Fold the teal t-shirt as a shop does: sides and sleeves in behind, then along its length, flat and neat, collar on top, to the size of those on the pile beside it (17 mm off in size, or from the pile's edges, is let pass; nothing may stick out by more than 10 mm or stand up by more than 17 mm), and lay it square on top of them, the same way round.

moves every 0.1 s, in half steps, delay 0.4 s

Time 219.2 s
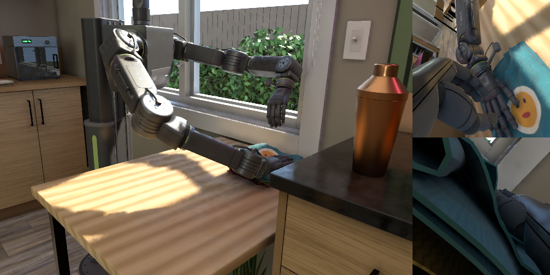C517 R556610497532587538561450562025t546587562i523620581m504629585r485622580l466605569e463551463 L559567513510599490560502580025t513479604i518442605m503442605r489441602l477440592e530523596

R496456500502500496500
R494454498502500496500
R492454496502500496500
R488454492502502496500
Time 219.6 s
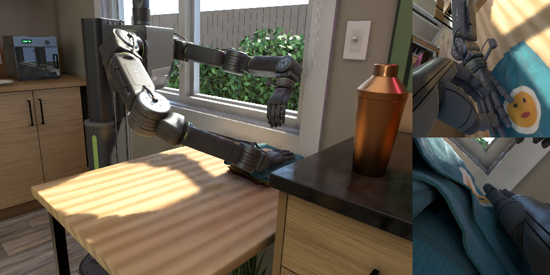C517 R556604497534586538561449561025t547587562i523620581m504629585r485622581l466603572e462549460 L559567513510599490560502580025t513479604i518442605m503442605r489441602l477440592e530523596

R486456488502502496500
R482458484502502496500
R478462480502500496500
R474466478502500496500
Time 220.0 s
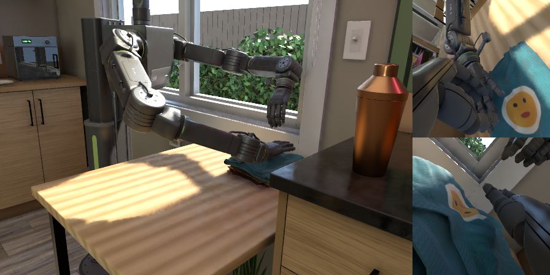C517 R555597496536585539560447560025t547587562i523620581m504629585r485622581l466603572e459545457 L559567513510599490560502580025t513479604i518442605m503442605r489441602l477440592e530523596

R470470474502500496500
R468474470
R466478466502500498500
R466480466502500498500
